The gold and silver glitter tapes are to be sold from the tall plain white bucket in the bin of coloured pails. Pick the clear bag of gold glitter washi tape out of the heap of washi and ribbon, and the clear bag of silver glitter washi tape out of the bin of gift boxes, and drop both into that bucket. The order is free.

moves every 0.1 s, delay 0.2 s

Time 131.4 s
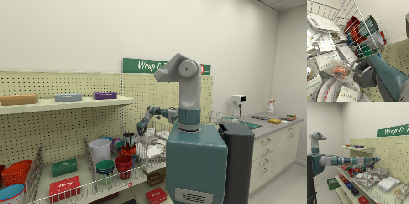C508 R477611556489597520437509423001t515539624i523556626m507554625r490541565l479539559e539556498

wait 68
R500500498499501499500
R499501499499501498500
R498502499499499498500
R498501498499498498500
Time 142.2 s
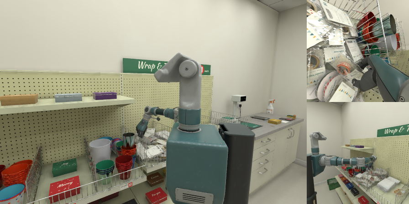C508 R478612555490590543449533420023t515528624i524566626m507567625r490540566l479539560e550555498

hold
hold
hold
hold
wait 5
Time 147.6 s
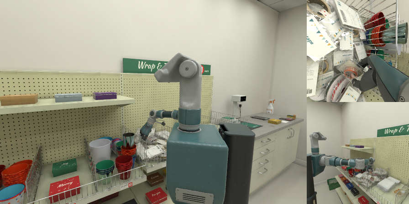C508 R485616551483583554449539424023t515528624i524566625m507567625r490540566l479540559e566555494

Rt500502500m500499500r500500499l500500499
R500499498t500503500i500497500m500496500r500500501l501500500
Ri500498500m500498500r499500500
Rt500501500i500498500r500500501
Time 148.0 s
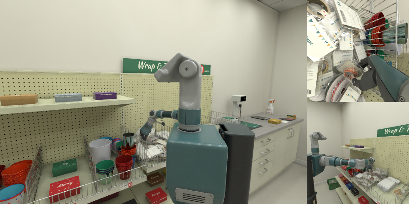C508 R485616550483583554449539424019t515530624i524564625m507566625r490540565l478539559e566555494

Rt500501500
R501499498t500503499i500498499m500499499r500501498l500501499
Rl500501498
Rm500498500r500500497
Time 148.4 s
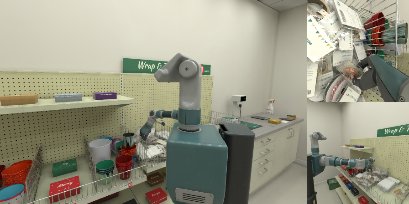C508 R485616550483583554449539424016t515532624i524562626m507564625r490540566l479539559e566555494

Rr500500497l500500498
hold
hold
hold
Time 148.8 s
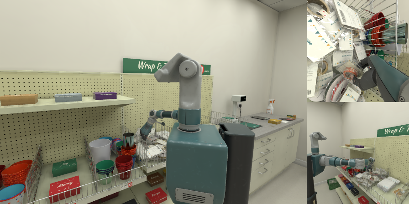C508 R485616550483583554449539424013t515533624i524561625m507562625r490540562l479540557e566555494

hold
hold
hold
hold
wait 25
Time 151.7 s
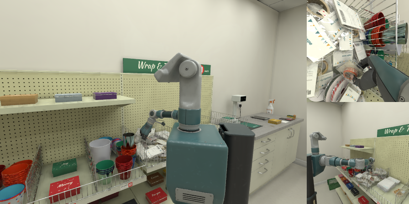C508 R485616550483583554449539424013t515533624i524561625m507562625r490541562l479540556e566555494

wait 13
R501497499498501500500
R501494499494503500500
R502493500491504501500
R503494501490504501500
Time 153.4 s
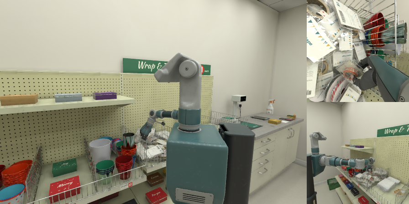C508 R485616550484584552448538423013t515533624i524561625m507562625r490541562l479540556e566555494

R503494502490504501500
R502494502490504501500
R502494502490504501500
R502495502490504501500
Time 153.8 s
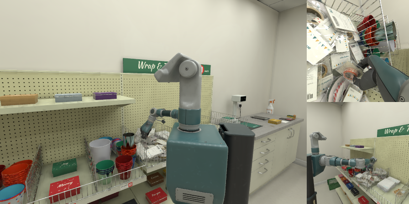C508 R486614551485590541443526422013t515533624i524561625m507562625r490541562l479540556e562555495

R502497500494503501500
hold
hold
R501498498500500500500
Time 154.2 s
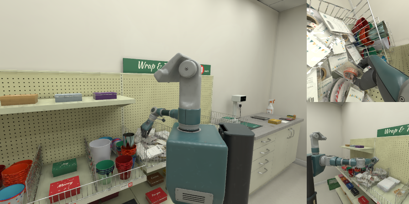C508 R486613552486594531439517422013t515533624i524561625m507562625r490541562l479540556e558555496

hold
hold
hold
hold
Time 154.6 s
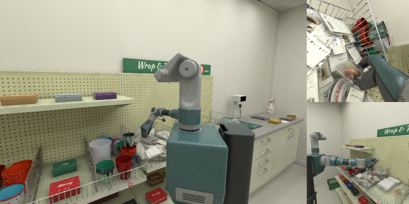C508 R486613552486594531439516423013t515533624i524561625m507562625r490541562l479540556e558555496

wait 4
R501500499498501498500
R501501499497501497500
R500502499496501496500
R500502500496501496500
R500502500496500496500
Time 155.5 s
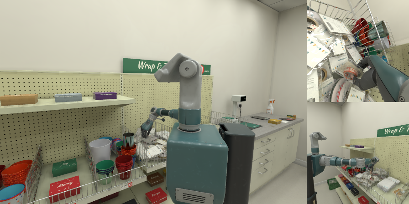C508 R486613552488595529439516423013t515533624i524561625m507562625r490541562l479540556e556555497

R500503500497500496500
R500504500497500497500
R500504500497500497500
R500503500498500498500
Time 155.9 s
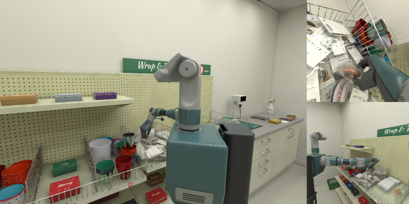C508 R486615552494597524439515422013t515533624i524561625m507562625r490541562l479540556e551555498

R500504500499500498500
R501504500499500498500
R500504500499500498500
R500503499
